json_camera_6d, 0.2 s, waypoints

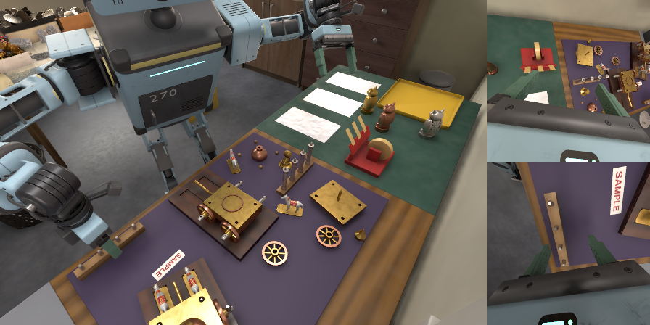R -323 187 611, 8 68 73, 80 39 -45, 72. L 275 -267 762, 21 98 7, -88 21 -43, 110. Base. Camera 1399, -3 -71 -70
{"right": {"position": [-0.323, 0.187, 0.611], "rotation": [0.590, -0.624, 0.512, 0.803, 0.392, -0.448], "gripper": 0.072}, "left": {"position": [0.275, -0.267, 0.762], "rotation": [0.436, -0.032, -0.900, -0.876, 0.214, -0.432], "gripper": 0.110}, "base": [0.000, 0.000, 0.000]}

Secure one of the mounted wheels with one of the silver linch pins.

{"right": {"position": [-0.350, 0.197, 0.620], "rotation": [0.586, -0.587, 0.558, 0.809, 0.389, -0.440], "gripper": 0.072}, "left": {"position": [0.276, -0.267, 0.762], "rotation": [0.436, -0.032, -0.899, -0.876, 0.215, -0.432], "gripper": 0.110}, "base": [0.000, 0.000, 0.000]}
